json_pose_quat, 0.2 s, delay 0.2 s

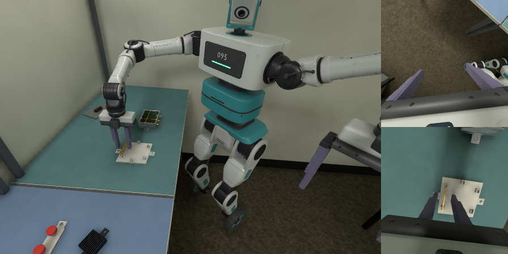R 528 -161 35, 0 0 -100, -73 68 0, 40. L 352 529 280, 0 0 -100, 0 -100 0, 128. Base. Camera 730 492 608, -54 -60 -59, -77 64 6
{"right": {"position": [0.528, -0.161, 0.035], "rotation": [0.001, 0.400, -0.916, -0.001], "gripper": 0.040}, "left": {"position": [0.352, 0.529, 0.280], "rotation": [0.000, -1.000, -0.001, 0.000], "gripper": 0.128}, "base": [0.000, 0.000, 0.000]}

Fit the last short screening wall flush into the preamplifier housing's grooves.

{"right": {"position": [0.527, -0.161, 0.033], "rotation": [0.001, 0.401, -0.916, -0.002], "gripper": 0.000}}
